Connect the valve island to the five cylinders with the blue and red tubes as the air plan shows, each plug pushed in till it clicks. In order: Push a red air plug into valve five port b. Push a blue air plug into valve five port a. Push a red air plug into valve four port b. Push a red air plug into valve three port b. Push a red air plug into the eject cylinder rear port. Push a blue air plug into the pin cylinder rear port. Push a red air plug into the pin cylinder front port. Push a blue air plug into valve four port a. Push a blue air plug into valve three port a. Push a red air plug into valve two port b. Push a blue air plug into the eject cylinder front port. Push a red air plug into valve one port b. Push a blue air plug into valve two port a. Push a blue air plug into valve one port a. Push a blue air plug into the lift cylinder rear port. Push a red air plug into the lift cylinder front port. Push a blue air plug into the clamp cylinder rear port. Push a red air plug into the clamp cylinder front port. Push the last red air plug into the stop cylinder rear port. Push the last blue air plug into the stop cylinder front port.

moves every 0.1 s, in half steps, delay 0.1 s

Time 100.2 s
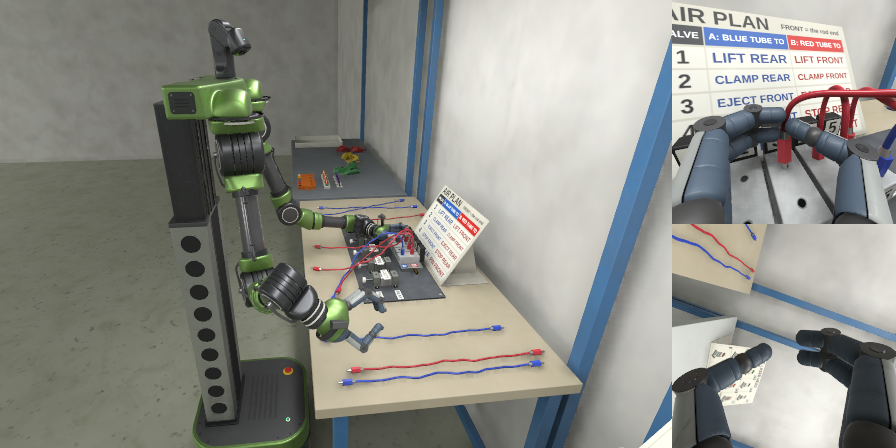C523 R527627422594517530503409542024t500479629i512520631m488520630e447646481 L577670621597492477478509403001t500510629i512493630m488490631e448647627

Lt500493496m500505497
Li500505497
Lt500492495i500506497m500506497
L496496501
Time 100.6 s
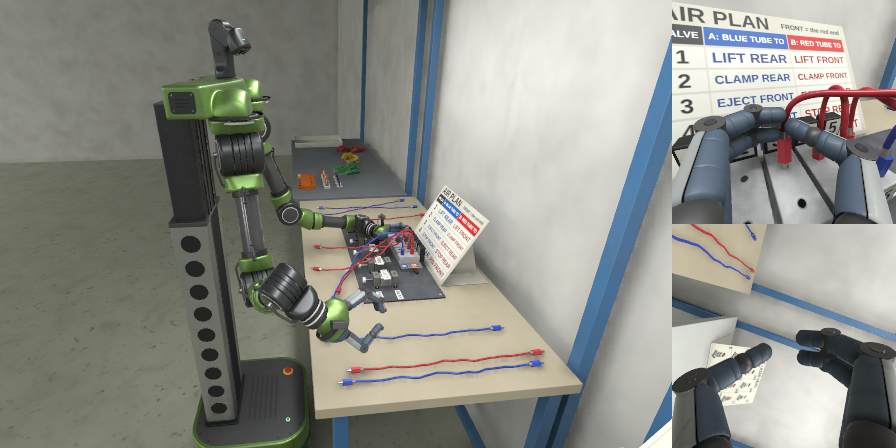C523 R527627422594517530503409542024t500479629i512520631m488520630e447646481 L577670621597493477478509403001t500509629i512493630m488490631e448647627

L496486501
L500484500
L504484499t500494496i500505497
L504494499t500496498i500503499m500503499
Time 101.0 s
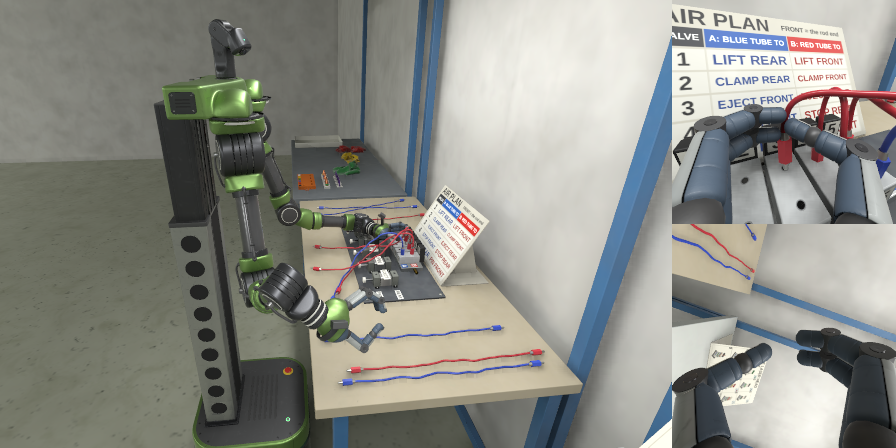C523 R528627422594517530503409542024t500479629i512520631m488520630e447646481 L577668621597493477478509403000t500509629i512493630m488490630e447647627

L503500500t500497498
L500508500
L498510501t500496498
L498512501
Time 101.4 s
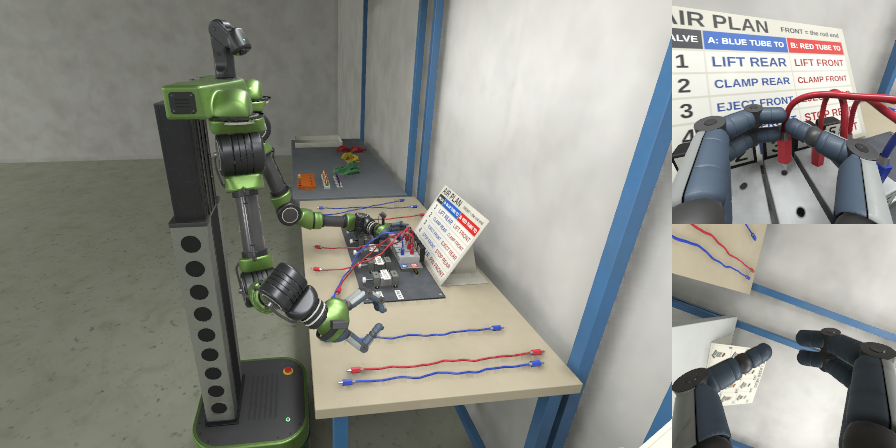C523 R528627422594517530503409542024t500479629i512520631m488520630e447646481 L578668621597493477478509403001t500510630i512494631m488490631e448647627

L498512501
L498510501
hold
Lt500495497i500503498
